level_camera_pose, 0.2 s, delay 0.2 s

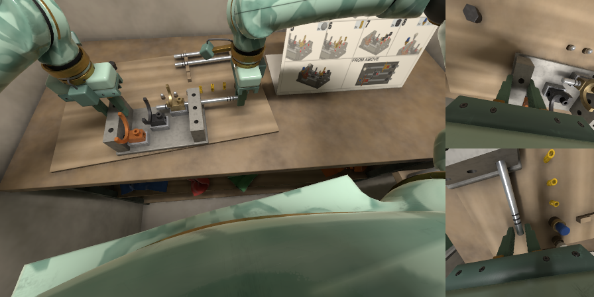R 49 363 320, -1 100 0, -14 0 99, 22. L -272 341 254, 0 100 0, 99 0 15, 30. Base. Camera 1253, 0 91 41, 100 0 0
R512591330499600500486500599022 L432585314500600500599500515030 B500500500

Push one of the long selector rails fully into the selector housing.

R512591330499600500486500599000 L432585313500600500599500515019
